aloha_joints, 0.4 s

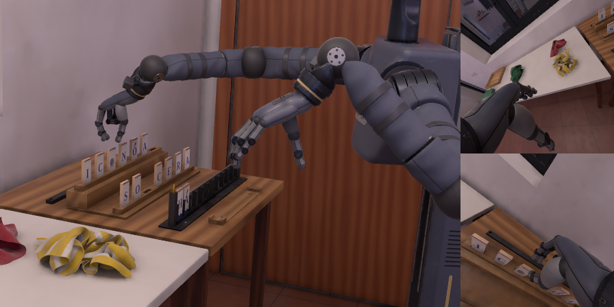R joints 84 29 -87 63 -128 68 -117, 742 -236 157, 2 -1 -100, 93 -38 2, 23, tips 15 28 125, 23 66 126, 6 65 125, -10 40 66, -21 39 59. L joints -13 69 50 127 78 -97 20, 381 438 293, 0 0 -100, -100 0 0, 96, tips 15 12 123, 21 -106 124, 4 -106 125, -13 -107 122, -28 -104 102. Torso joints 649. Base. Camera 515 1777 654, -5 -97 -25, -100 3 6
[-0.226, 1.200, 0.880, 2.213, 1.366, -1.689, 0.343, 1.00, 0.015, 0.012, 0.123, 0.021, -0.106, 0.124, 0.004, -0.106, 0.125, -0.013, -0.107, 0.122, -0.028, -0.104, 0.102, 1.472, 0.505, -1.511, 1.102, -2.239, 1.193, -2.037, 0.24, 0.015, 0.028, 0.125, 0.023, 0.066, 0.126, 0.006, 0.065, 0.125, -0.010, 0.040, 0.066, -0.021, 0.039, 0.059, 0.649, 0.000, 0.000, 0.000]

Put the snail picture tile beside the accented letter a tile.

[-0.226, 1.200, 0.879, 2.212, 1.367, -1.689, 0.343, 1.00, 0.015, 0.012, 0.123, 0.021, -0.106, 0.124, 0.004, -0.106, 0.125, -0.013, -0.107, 0.122, -0.028, -0.104, 0.102, 1.454, 0.502, -1.519, 1.100, -2.256, 1.174, -2.021, 0.23, 0.015, 0.028, 0.125, 0.023, 0.066, 0.126, 0.006, 0.066, 0.125, -0.010, 0.040, 0.066, -0.021, 0.039, 0.060, 0.649, 0.000, 0.000, 0.000]
